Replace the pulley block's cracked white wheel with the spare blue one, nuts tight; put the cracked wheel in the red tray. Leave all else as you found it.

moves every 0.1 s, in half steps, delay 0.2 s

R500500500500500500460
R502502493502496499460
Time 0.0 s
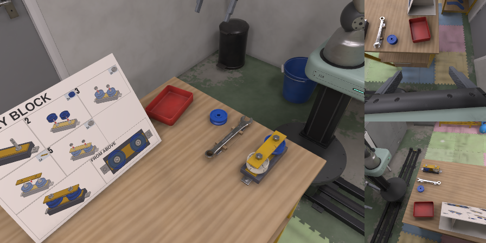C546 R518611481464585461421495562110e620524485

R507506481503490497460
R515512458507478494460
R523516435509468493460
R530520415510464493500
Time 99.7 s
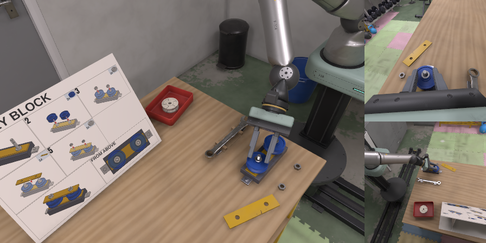C546 R540651356465561429410500544034e564566473

R500468500
R498474494498504501500
R496484485498510501500
R489498470500522500516
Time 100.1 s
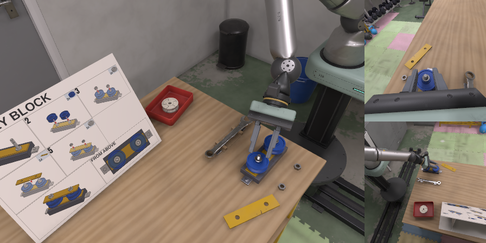C546 R540645356464560429411500545034e568560473

R484508451501538502500
R481520433501548502500
R476530417498552501500
R476536417498552501500
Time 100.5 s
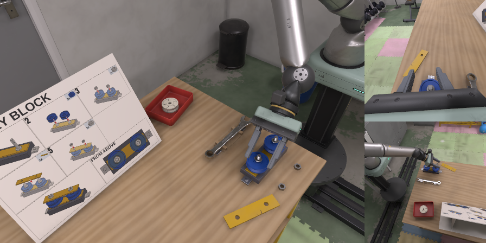C546 R537645347450560438422500563050e569560464

R479542427501552502500
R487538446501544502500e518568395
R494532464501530502500
R495520483501516502500
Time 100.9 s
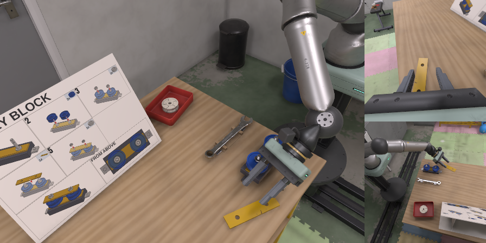C546 R533653330430559461451500587050e571572436

R498508492
hold
hold
hold
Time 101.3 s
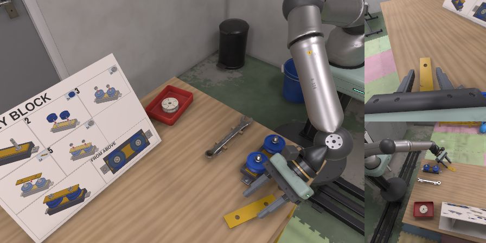C546 R532657327426559468461500592050e573580426

R500514500
R500528500
R500530500
R500524500
R500516500
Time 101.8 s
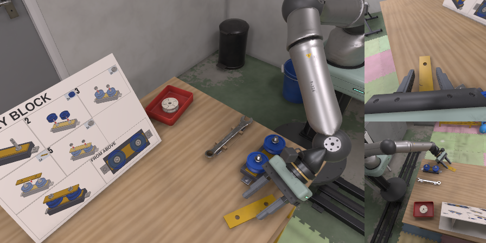C546 R532660327426559468460499592050e572582425

R499508498500500500474
hold
hold
hold
